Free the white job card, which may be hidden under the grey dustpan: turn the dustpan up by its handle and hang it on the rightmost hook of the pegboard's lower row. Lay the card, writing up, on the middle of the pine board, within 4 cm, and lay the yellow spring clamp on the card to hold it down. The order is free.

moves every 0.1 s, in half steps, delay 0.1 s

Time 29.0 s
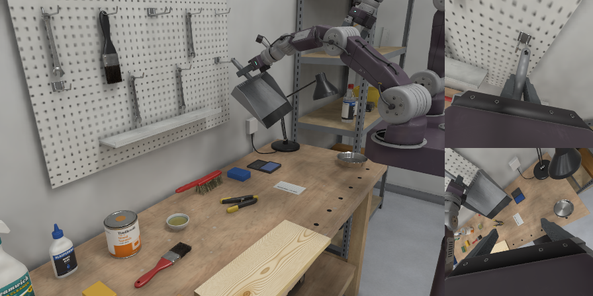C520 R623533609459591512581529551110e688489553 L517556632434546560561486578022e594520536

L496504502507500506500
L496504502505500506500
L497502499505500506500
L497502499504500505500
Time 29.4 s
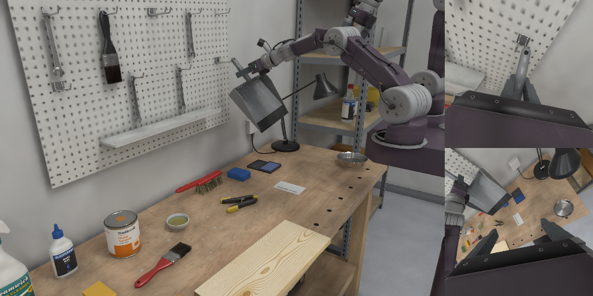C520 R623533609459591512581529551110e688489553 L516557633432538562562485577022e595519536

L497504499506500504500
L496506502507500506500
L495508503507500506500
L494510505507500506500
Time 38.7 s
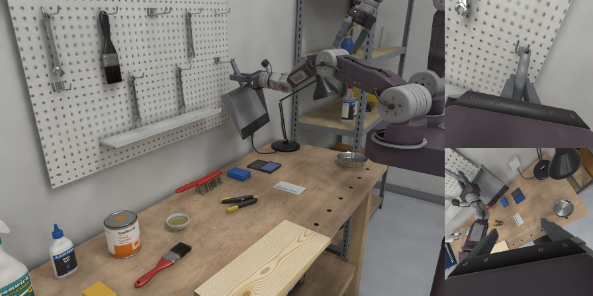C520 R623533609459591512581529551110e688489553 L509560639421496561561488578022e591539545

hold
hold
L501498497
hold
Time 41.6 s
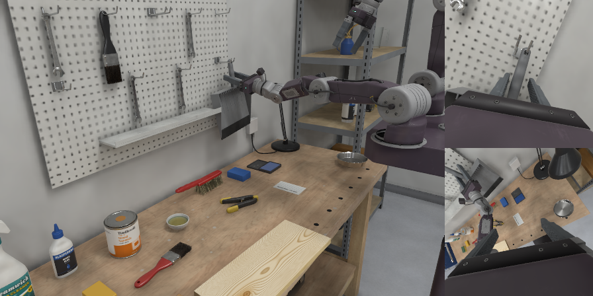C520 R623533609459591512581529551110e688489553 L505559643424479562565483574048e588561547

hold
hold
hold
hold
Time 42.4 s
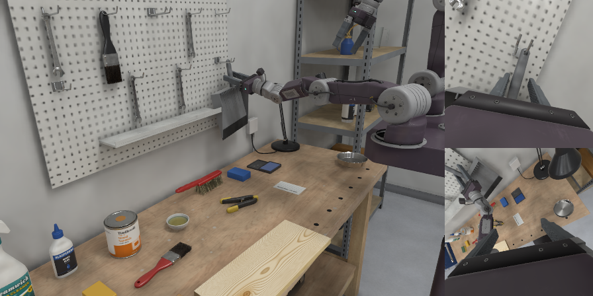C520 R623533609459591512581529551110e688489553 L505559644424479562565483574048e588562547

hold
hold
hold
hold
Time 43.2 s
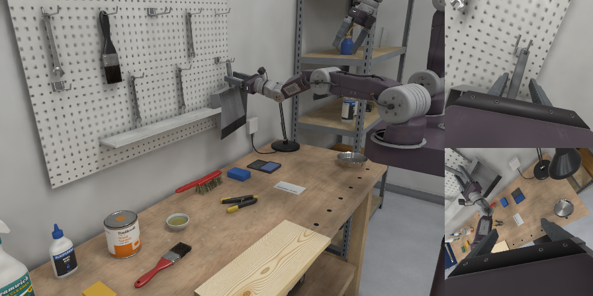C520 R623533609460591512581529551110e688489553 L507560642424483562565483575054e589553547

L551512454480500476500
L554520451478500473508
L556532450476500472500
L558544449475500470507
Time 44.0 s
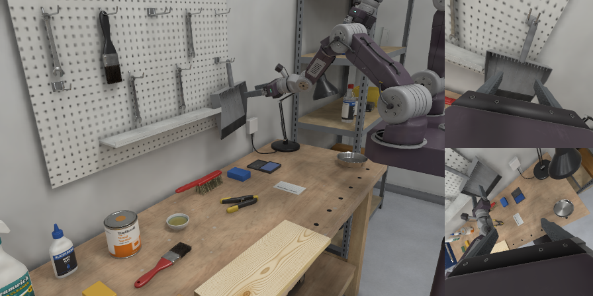C520 R623533609459591512581529551110e688489553 L530578623426527562560485578080e600517537

L547600458487502491500
L545600459487502491505
L547600458487502491500
L547598458488502492505
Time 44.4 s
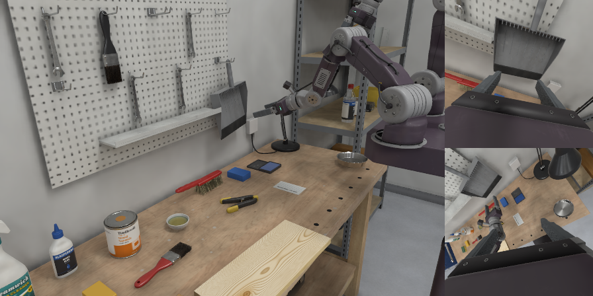C520 R623533609459591512581529551110e688489553 L539599615429537560560488579090e601520540

L547596458488502492500
L546598461485502492505
L546598461485502492500
L547596458488502492500
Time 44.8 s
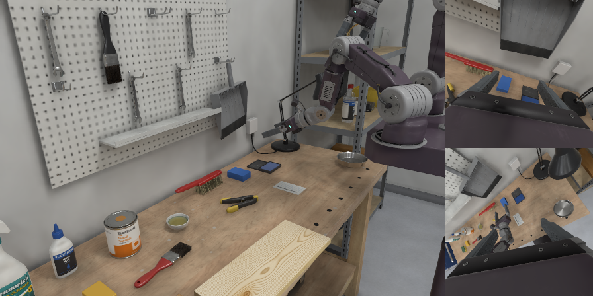C520 R623533609459591512581529551110e688489553 L549620607432546557561492579100e603527546

L547596458488502492500
L547596458487502491500
L547596458487502491500
L547596458488502492503
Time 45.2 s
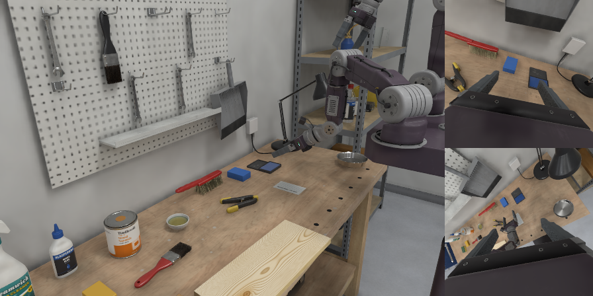C520 R623533609459591512581529551110e688489553 L559640599436555553562496579100e605538551

L543596460489502492500
L540596464489502492500
L527594477490502493500
L511586490
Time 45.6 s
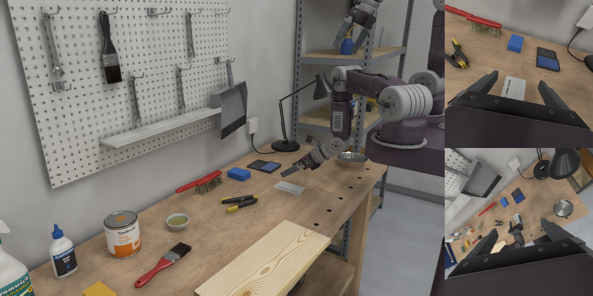C520 R623533609459591512581529551110e688489553 L568661591439562549562499578103e609553555

L499568498
L496548500
L497524499
hold
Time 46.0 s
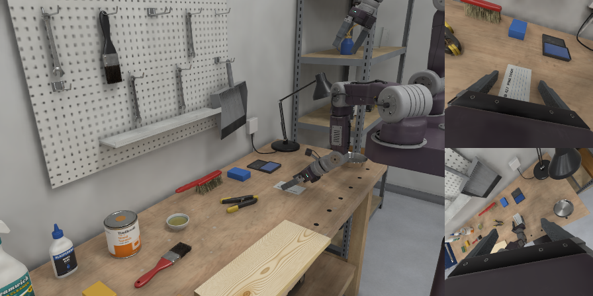C520 R623533609459591512581529551110e688489553 L568674591440563549563499578103e609567555

hold
hold
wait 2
L498500501
L496500502
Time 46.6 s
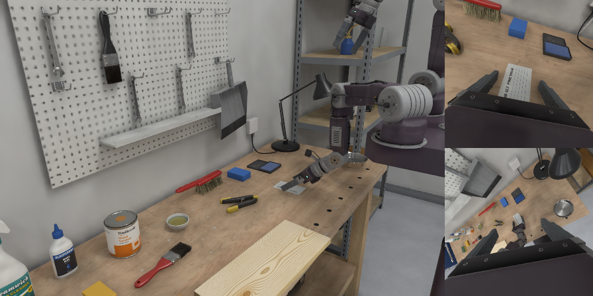C520 R623533609459591512581529551110e688489553 L568675591440564549563499578103e609568555

hold
hold
L502498499
hold
L501498497500500500494
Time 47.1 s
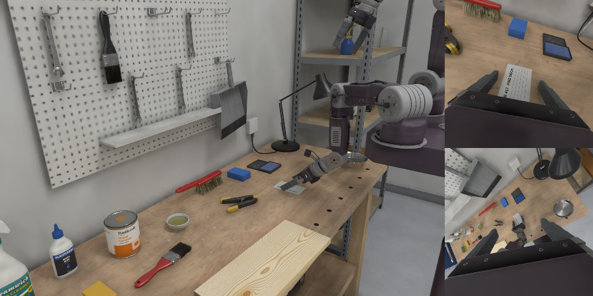C520 R623533609459591512581529551110e688489553 L568675592440564549563499578103e609568555

L497502495
L497506493500500500488
L497508495
L499508498500500500496
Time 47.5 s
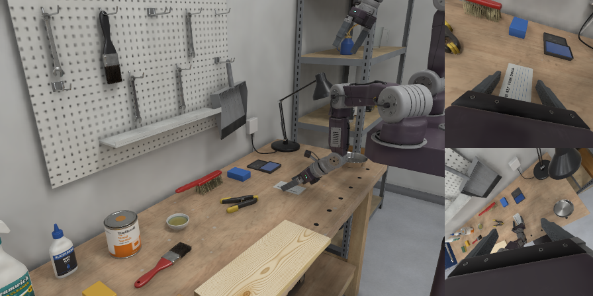C520 R623533609459591512581529551110e688489553 L567676591440564549563499578091e608569555

L502506499
L502506499
L501504497
L499498498
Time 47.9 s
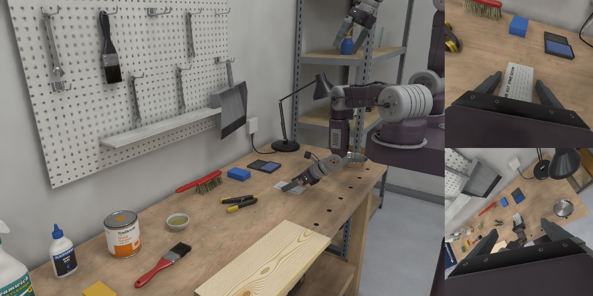C520 R623533609459591512581529551110e688489553 L567677591440563549563500578087e609570555

hold
hold
L501500497
hold
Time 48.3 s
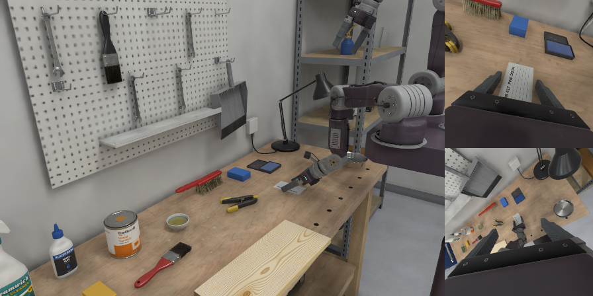C520 R623533609459591512581529551110e688489553 L567677591440564549563499578087e609570555

hold
L501500497500500500493
L501500497500500500485
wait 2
L498488496
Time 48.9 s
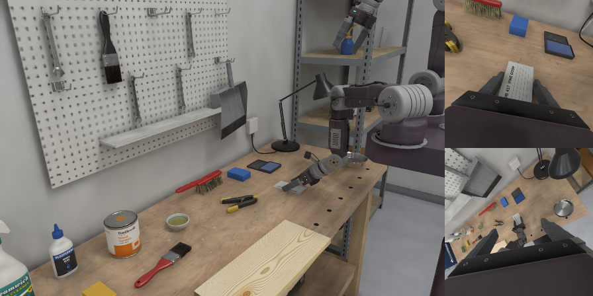C520 R623533609459591512581529551110e688489553 L567677591440564549563500578075e609570555

L497472495502500499495
L496452491
L495442485500500500500
L496448486
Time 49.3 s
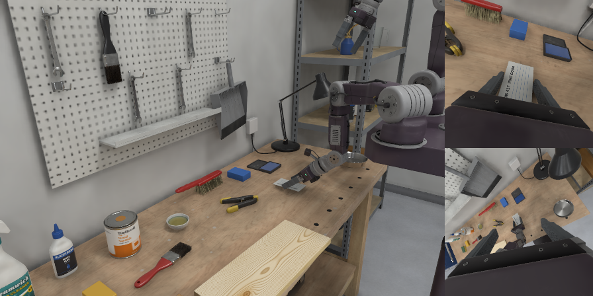C520 R623533609459591512581530551110e688489553 L567670590441564549563499578075e607561555

L496462491
L497478495
hold
hold
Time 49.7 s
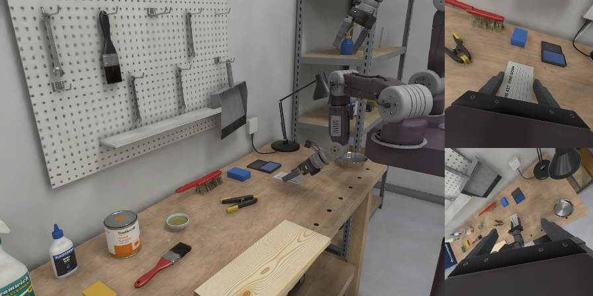C520 R623533609459591512581529551110e688489553 L566663588441564549563499578075e607556555

hold
L490496474500492500500
L482492447500482500500
L471490419500474500500
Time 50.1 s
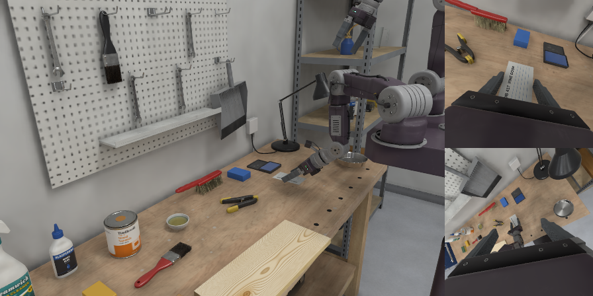C520 R623533609459591512581530551110e688489553 L565663585439564546560499580075e606556555

L464488400500466500500
L460488391500462500500
L461490388501460502500
L460492386499460503500
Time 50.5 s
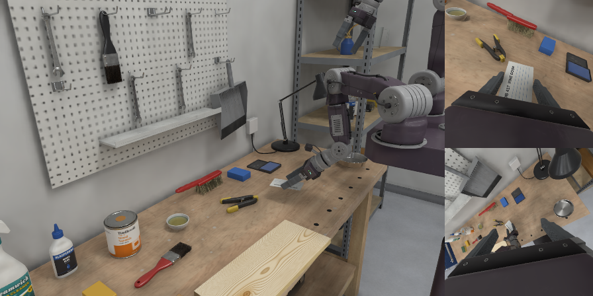C520 R623533609459591512581530551110e688489553 L558661564430564531540498592075e603554554

L462492385498460501500
L462494385500460500500
L462496385500462500500
L463496383498462501500
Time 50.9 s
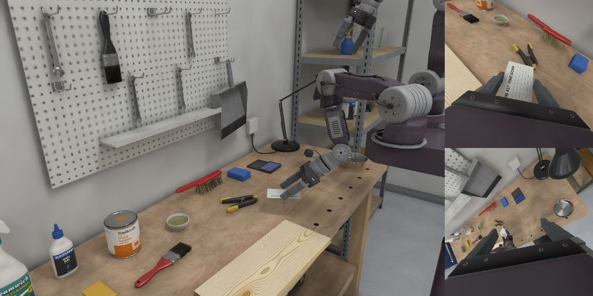C520 R623533609459591512581530551110e688489553 L550660541424564511513498599075e595555551

L464498384498460501500
L465500386498460501500
L467500385500460500500
L467502385500462500500
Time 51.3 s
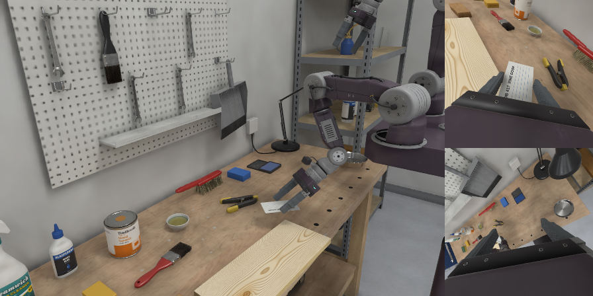C520 R623533609459591512580530551110e688489553 L542659514425565487481498598075e578556540

L467504385500462500500
L467506385498460501500
L469506386498460501500
L470508388500462500500
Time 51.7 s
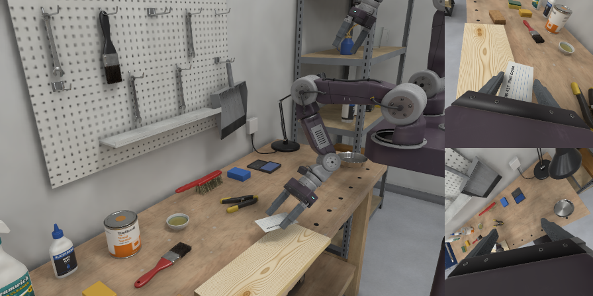C520 R623533609459591512580530551110e688489553 L535661493430565469458499591075e567557528

L470508388500462500500
L468510389500462500500
L471514394500464500500
L479530422499472498500
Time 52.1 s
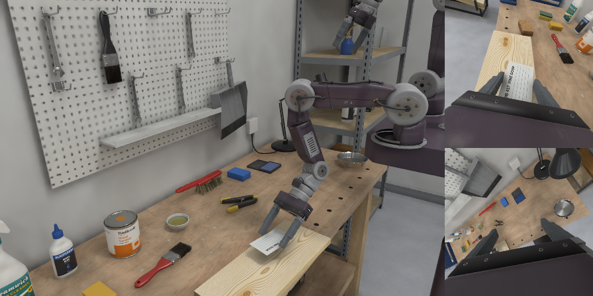C520 R623533609459591512580530551110e688489553 L529663470442565451435498576075e557556509

L490544454497482499500
L496544482498492501500
L498536496501498502521
L501520502
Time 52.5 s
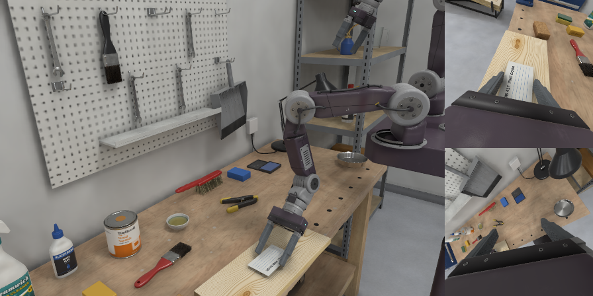C520 R623533608459591512581529551110e688489553 L527672461448565444427500568075e554563500

hold
hold
L499510498
hold
